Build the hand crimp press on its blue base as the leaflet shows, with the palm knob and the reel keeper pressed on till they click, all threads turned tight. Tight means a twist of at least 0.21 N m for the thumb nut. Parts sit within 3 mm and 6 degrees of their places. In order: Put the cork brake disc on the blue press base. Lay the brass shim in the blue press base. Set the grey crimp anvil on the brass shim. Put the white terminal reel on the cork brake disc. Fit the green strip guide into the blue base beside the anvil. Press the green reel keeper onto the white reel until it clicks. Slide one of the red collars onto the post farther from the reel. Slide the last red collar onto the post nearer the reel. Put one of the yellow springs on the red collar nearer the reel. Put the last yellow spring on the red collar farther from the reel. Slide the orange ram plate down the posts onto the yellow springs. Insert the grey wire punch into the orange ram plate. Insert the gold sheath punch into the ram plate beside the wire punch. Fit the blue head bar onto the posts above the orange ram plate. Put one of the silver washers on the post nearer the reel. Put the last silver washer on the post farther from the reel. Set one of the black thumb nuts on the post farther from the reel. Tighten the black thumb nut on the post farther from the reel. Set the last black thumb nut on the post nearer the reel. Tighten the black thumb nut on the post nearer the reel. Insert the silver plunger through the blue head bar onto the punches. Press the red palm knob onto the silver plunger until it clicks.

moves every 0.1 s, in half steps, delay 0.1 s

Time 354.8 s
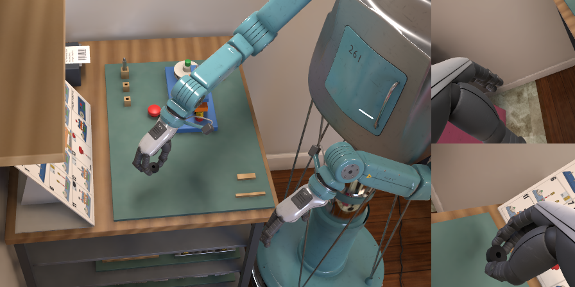C549 R485811495497600498422496437021t515527625i524563625m506563625e546761568 L563799442500600500584500555097t515512623i521394624m504394625e653773461

R533470607498466499500e494460634
R533470607498466499500
R533470604501466498500
R533470604501466498500
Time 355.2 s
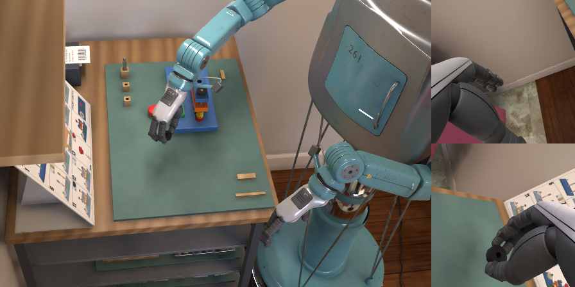C549 R492805517497600497440496420021t515527625i524563625m506563625e546754596 L563799442500600500584500555097t515512623i521394624m504394625e653773461

R532470605500466497500
R533470607500466497500
R532470605500466497500
R530470601500468497500
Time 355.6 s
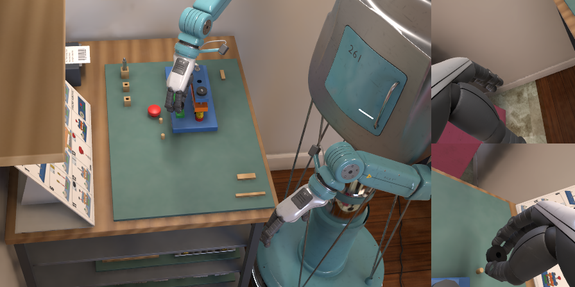C549 R499799539499600497462497408021t515527625i524563625m506563625e545735618 L563799442500600500584500555097t515512623i521394624m504394625e653773461

R524472589498472499500
R518480562500480500500
R514486543500484500500
R512488539501486498500e470412485 Le498500499
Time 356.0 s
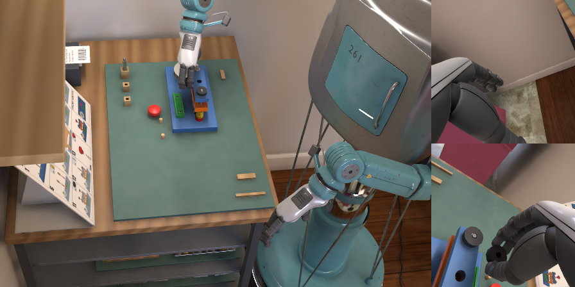C549 R504794555500600496479496402021t515527625i524563625m506563625e542708628 L563799442500600500583500555097t515512623i521394624m504394625e653773461

R506488542501488498500e483434489 Le500500500
R508486546500488500500
R518484562500482500500
R522480573500478500500e522464514
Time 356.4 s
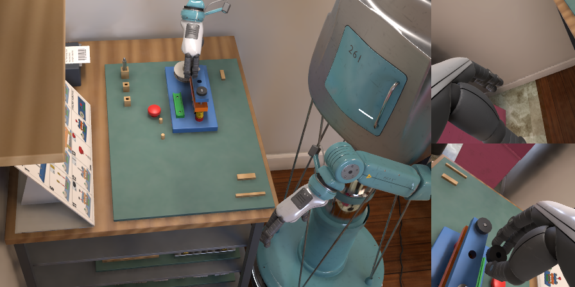C549 R507790566500600497491497400021t515527625i524563625m506563625e539690626 L563799442500600500583500555097t515512623i521394624m504394625e653773461

R518500557500482500500e518492513
R511522530500490500500e511518509
R507524511
R500508503
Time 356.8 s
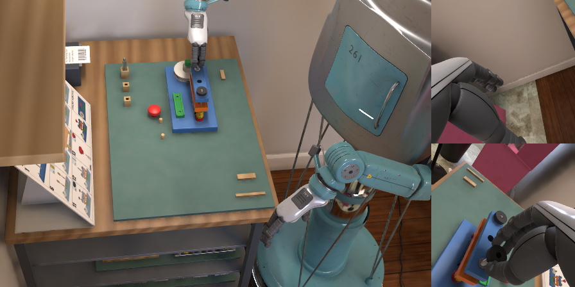C549 R509792574500600496499496400021t515527625i524563625m506563625e542690628 L563799442500600500583500555097t515512623i521394624m504394625e653773461

R500500500501500498500
hold
R500500500
R500502500
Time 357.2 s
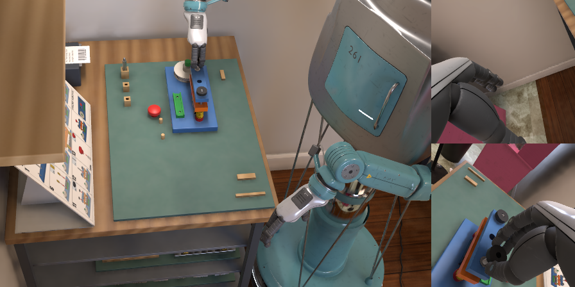C549 R509792574501600497499497400021t515527625i524563625m506563625e542691628 L563799442500600500583500555097t515512623i521394624m504394625e652773461

R502506501498500499500
R502508501
R500510500
R500512500
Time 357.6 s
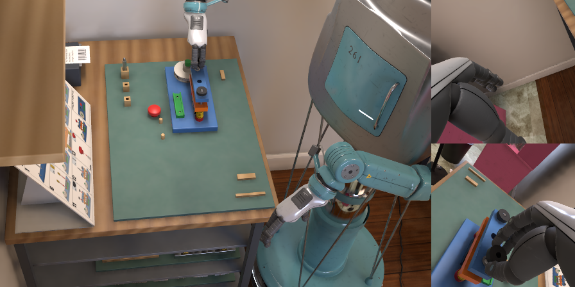C549 R510793574501600496499496400021t515527625i524563625m506563625e542692628 L563799442500600500583500555097t515512623i521394624m504394625e652773461

R500514500
R500512500
hold
R500502500
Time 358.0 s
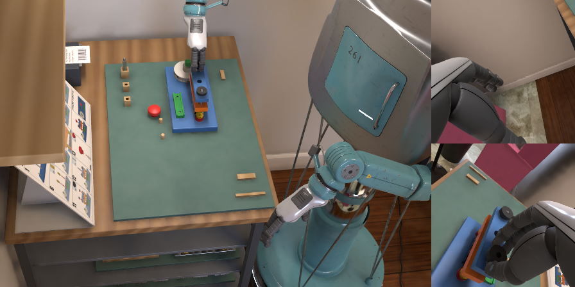C549 R510796574501600496499496400021t515527625i524563625m506563625e542695628 L563799442500600500583500555097t515512623i521394624m504394625e653773461

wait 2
Rt501509498i499495499m500496499
Rt499500500i500499500m500499500
Rt500499500i500501500m500501500
Rt500498500i500502500m500502500
Rt500498500i500502500m500502500
Rt500498500i500503500m500503500
Rt500493500i500509500m500509500
Rt500492500i500511500m500511500
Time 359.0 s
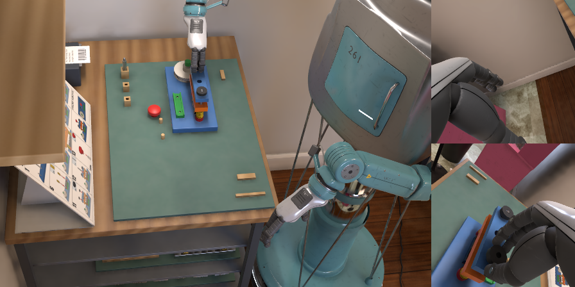C549 R510796574501600496499496400031t515523625i524568626m506568625e542695628 L563799442500600500583500555097t515512623i521394624m504394625e653773461

Rm501509500
hold
hold
Rt501500500
hold
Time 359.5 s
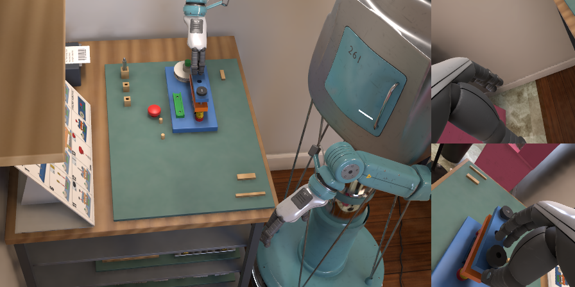C549 R510796574501600496499496400046t515516625i524577626m506577625e542695628 L563799442500600500583500555097t515512623i521394624m504394625e653773461

hold
R501500493
R500500479500500503500
R505500473
R515500479
R520500480
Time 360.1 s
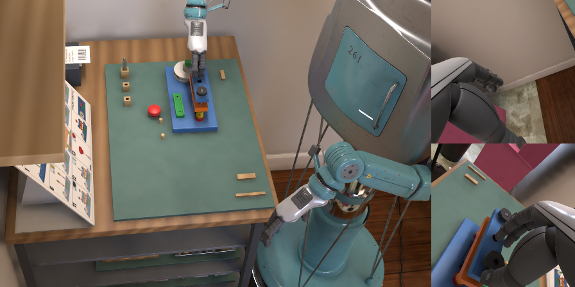C549 R510796571500600497499497400048t515514625i524577626m506577625e542695628 L563799442500600500583500555097t515512623i521394624m504394625e652773461

R518500476t501506500
R509498471t502509499
R497500469t501511499
R486500473t498513499
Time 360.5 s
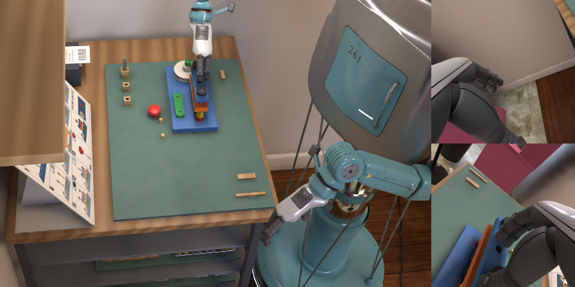C549 R513796566500600497499497400052t518510625i524577626m506577625e541696628 L563799442500600500584500555097t515512623i521394624m504394625e653773461

R476500482t495511499
R470500493t493508499
R468500504t492503499
R473500514t493498500
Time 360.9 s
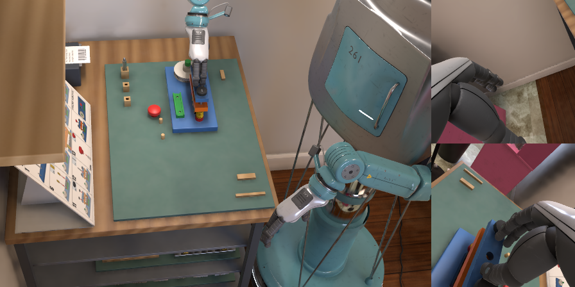C549 R509796563500600496499496400037t518525623i524577626m506577625e541700627 L563799442500600500583500555097t515512623i521394624m504394625e653773461

R481502523t494494501
R491502526t496491501
R501502530t498489501
R514504527t501488501
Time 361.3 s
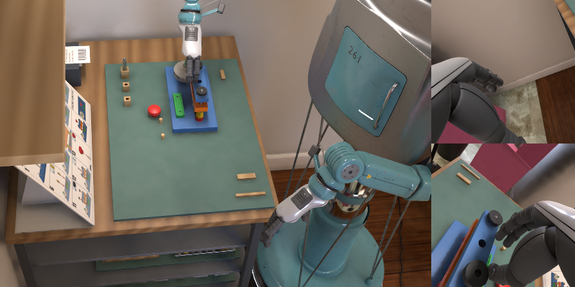C549 R506796566500600496499496400037t511526623i524577626m506577625e541700627 L563799442500600500583500555097t515512623i521394624m504394625e652773461

R523504522t503489501
R528502510t505491501
R530502499t507495501
R529502488t508499501
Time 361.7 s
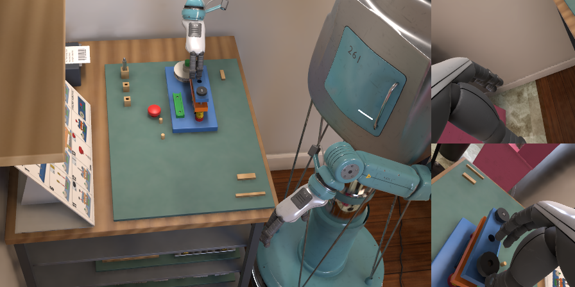C549 R509796570499600496500496400050t508512624i524577626m506577625e541696628 L563799442500600500583500555097t515512623i521394624m504394625e652773461

R521500478t508503501
R512500473t507507501
R499500470t505510500
R488500474t502512500
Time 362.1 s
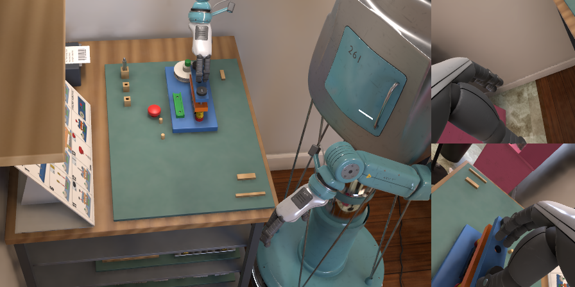C549 R513796567500600497499497400056t517506625i524577626m506577625e541696628 L563799442500600500584500555097t515512623i521394624m504394625e652773461

R477500481t498513499
R470500493t495511499
R468500504
R471502515t491501500
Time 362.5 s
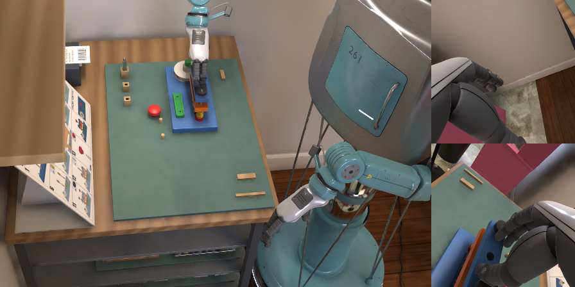C549 R510796563501600496499496400042t524521624i524577626m506577625e541700627 L563799442500600500583500555097t515512623i521394624m504394625e653773461

R481504523t490496501
R490504528t490492501
R500504531t493488501
R512504529t497486501
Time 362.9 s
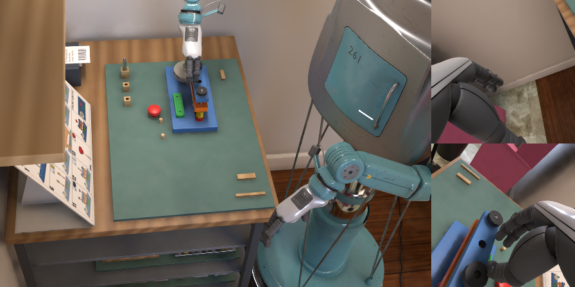C549 R506796566500600496499496400034t514528623i524577626m506577625e540700627 L563799442500600500583500555097t515512623i521394624m504394625e653773461

R523502522t501486501
R525502513t504489501
Rt507493501
Rt508498501
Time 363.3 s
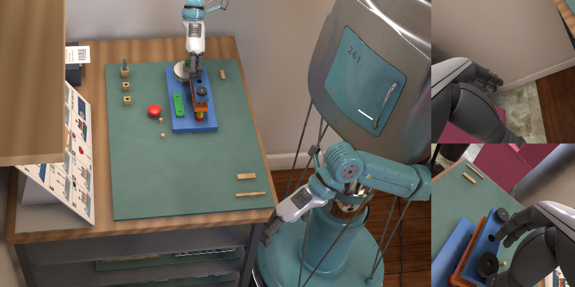C549 R509796570500600496499496400049t507513624i524577626m506577625e541696627 L563799442500600500583500555097t515512623i521394624m504394625e652773461

Rt507501501
Rt505503501
R503500500t503504500
R510500495t502505500
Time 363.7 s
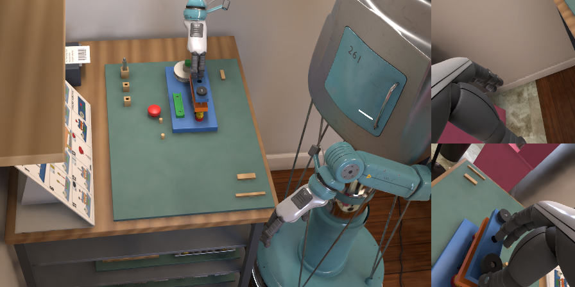C549 R509796570500600496499496400052t516510625i524577626m506577625e541696627 L563799442500600500583500555097t515512623i521394624m504394625e653773461

R519500490t501506500
R520500483t501507500
R513500475t501509500
R502500470t501510499
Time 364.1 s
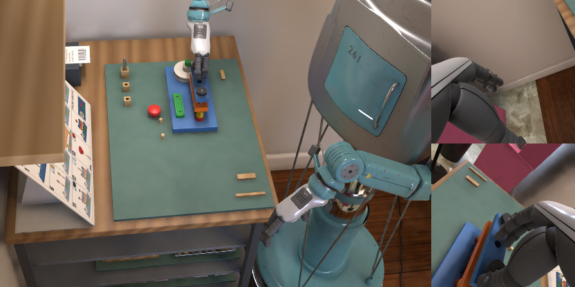C549 R513797568500600497499497400052t517510625i524577626m506577625e541695627 L563799442500600500584500555097t515512623i521394624m504394625e652773461

R492500472t499512499
R481500479
R472500487t494508499
R467500498t492504499
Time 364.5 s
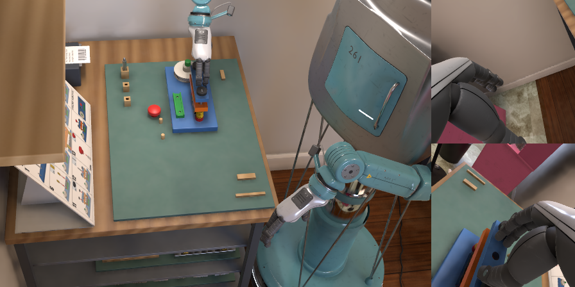C549 R512797564501600496499496400043t521519624i524577626m506577625e541698627 L563799442500600500583500555097t515512623i521394624m504394625e653773461

R469500508t492500500
R476502519t493495500
R485502524t495492501
R497504529t496490501
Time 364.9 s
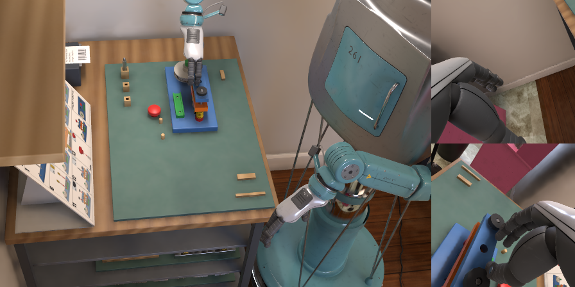C549 R507796564500600496499496400035t515527623i524577626m506577625e540701627 L563799442500600500583500555097t515512623i521394624m504394625e653773461

R507504529t499488501
R518504523t502487501
R525502516t505487501
R530502505t507491501
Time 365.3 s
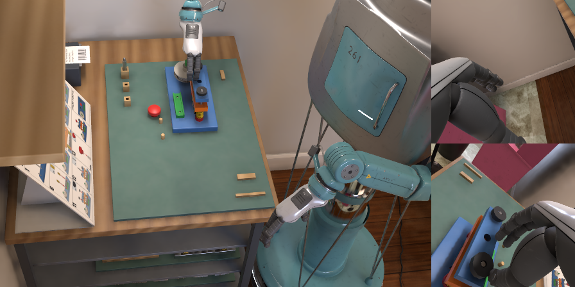C549 R507796569500600496499496400043t507519623i524577626m506577625e541698627 L563799442500600500583500555097t515512623i521394624m504394625e652773461

R528502495t509496501
R523500482t509501501
R515500476t508505501
R505500473t506508501
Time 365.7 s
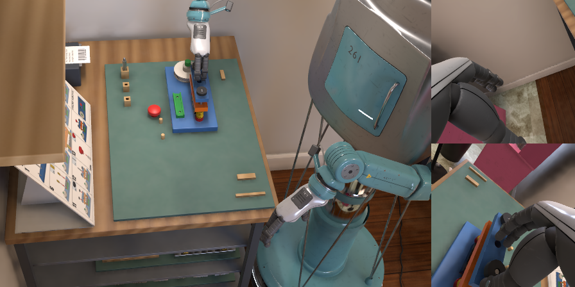C549 R512797568500600497499497400057t515506624i524577626m506577625e541695627 L563799442500600500584500555097t515512623i521394624m504394625e652773461

R494500474t503511501
R482500477t500512500
R473500485t496512500
R469500497t494509499
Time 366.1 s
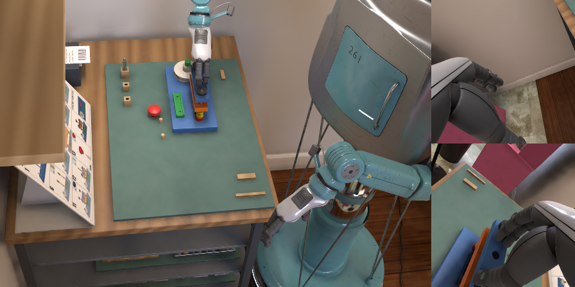C549 R512797564501600497499497400050t524512625i524577626m506577625e541698627 L563799442500600500583500555097t515512623i521394624m504394625e653773461

R468500510t492504499
R473502519t490499500
R482504527t490494500
R494504529t491490501
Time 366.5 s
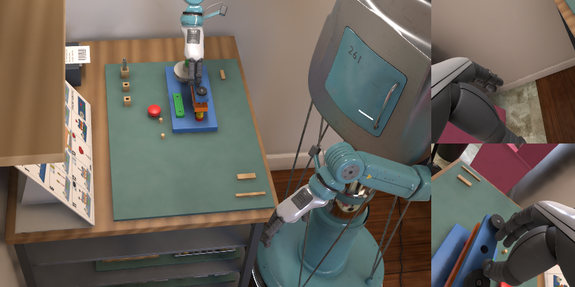C549 R507796564501600496499496400034t520528623i524577626m506577625e540701627 L563799442500600500583500555097t515512623i521394624m504394625e653773461

R507504529t494486501
R518504525t498485502
R524504518t502485502
R532502506t507489501e497478497
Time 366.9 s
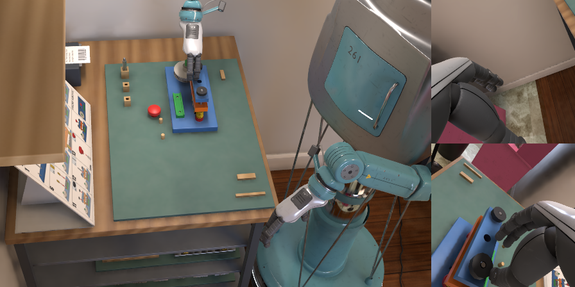C549 R507797569500600496499496400042t506520623i524577626m506577625e541697627 L563799442500600500583500555097t515512623i521394624m504394625e652773461

R532502496t509494501e497482497
R526502485t510499500e498494499
R513500475t508504500e497500500
R502500473t505506500e496512499
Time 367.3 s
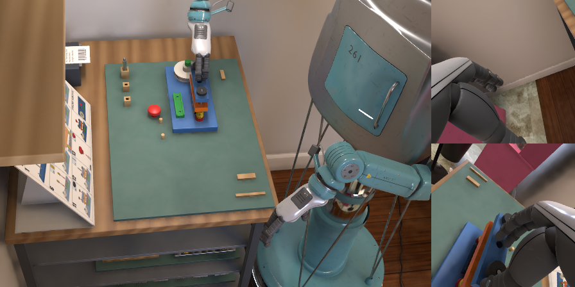C549 R513797569500600497499497400055t513507624i524577626m506577625e540694627 L563799442500600500583500555097t515512623i521394624m504394625e653773461

R492500472t503508500
R481498476t500510500
R472498484t497511500
R464500496t494511500
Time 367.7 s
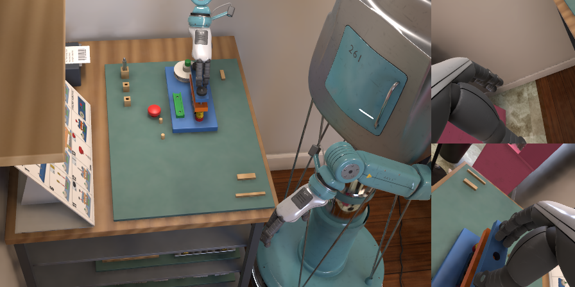C549 R512797564501600497499497400052t523510624i524577626m506577625e540698627 L563799442500600500583500555097t515512623i521394624m504394625e653773461

R462500507
R466502518t488503500
R480504530t489497500
R493504536t490492500
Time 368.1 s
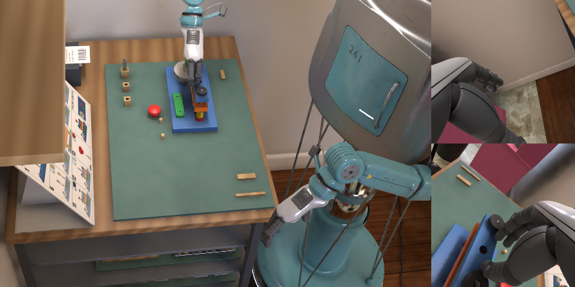C549 R506797564500600496499496400036t517526624i524577626m506577625e540701627 L563799442500600500583500555097t515512623i521394624m504394625e653773461

R508502533t495490500
R519502524t499489501
R524502518t503489501
R522502511t506490502
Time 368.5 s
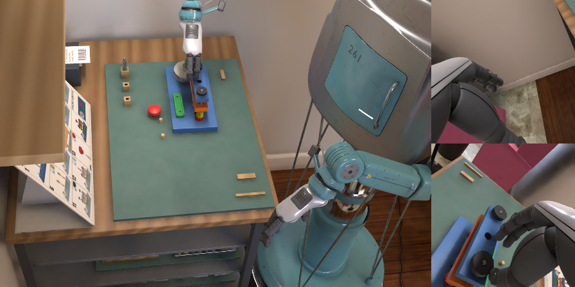C549 R507797569500600496499496400041t506521623i524577626m506577625e540697627 L563799442500600500583500555097t515512623i521394624m504394625e653773461

Rt508495501
Rt507499501
Rt504503500
Rt502505500
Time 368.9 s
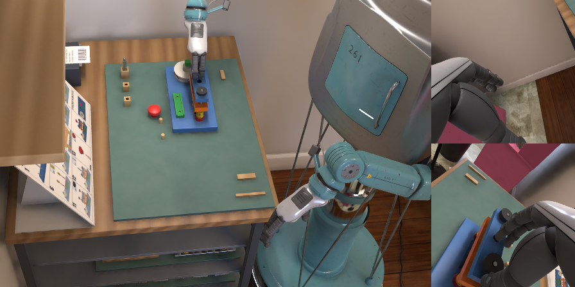C549 R510797571500600496499496400051t514511625i524577626m506577625e540695626 L563799442500600500583500555097t515512623i521394624m504394625e653773461

R498500506t500501500i500499500m500498500
R498500514t500505499i499497499m500497499
R500502516t501511499i499493499m500494499
R501502514t501517498i499491499m500492498
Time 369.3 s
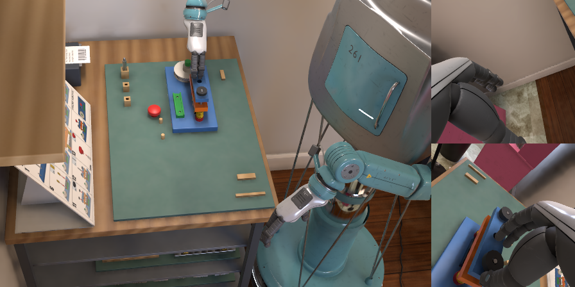C549 R509797572500600496499496400047t515514625i524576625m506576625e540694627 L563799442500600500583500555097t515512623i521394624m504394625e653773461

Rt500501500i500499500m500499500
Rt499498501i500501501m500501501
R500500500t499497501i501503501
hold
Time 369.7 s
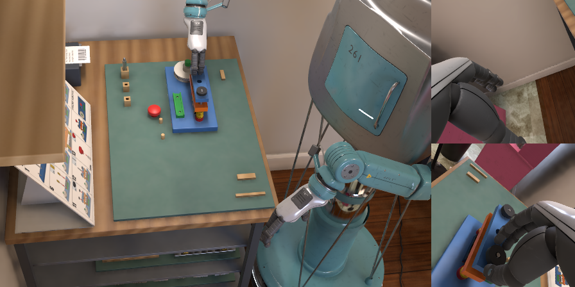C549 R509797574500600496499496400037t515520624i523572625m506572625e540694627 L563799442500600500583500555097t515512623i521394624m504394625e653773461

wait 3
Rt500506500i500494500m500495500
hold
Rt500506500i500494500m500495500
Rt500501500i500494500m500495500
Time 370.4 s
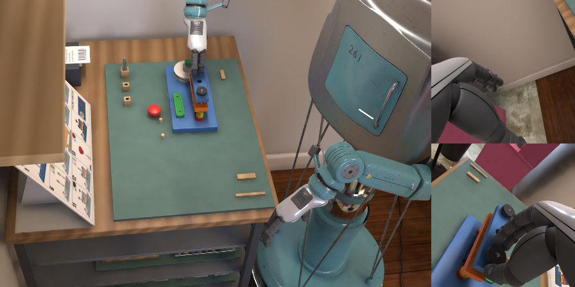C549 R509797574500600496499496400028t515525625i524567626m506569625e540694627 L563799442500600500583500555097t515512623i521394624m504394625e653773461

Ri500494500m500495500
Ri500498500m500495500
Rm500495500
Rm500494499
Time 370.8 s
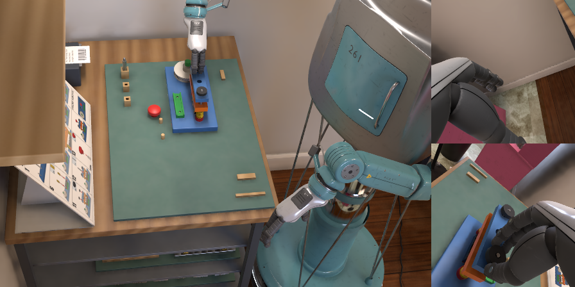C549 R509797574500600496499496400025t515524625i524564626m506564626e540694627 L563799442500600500583500555097t515512623i521394624m504394625e653773461

Rt501514497i498491498m500495498
Rt502523493i498486496m499491495
Rt502526492i498486495m499490495
Ri498485495m499490495e508508506 Le498500499
hold
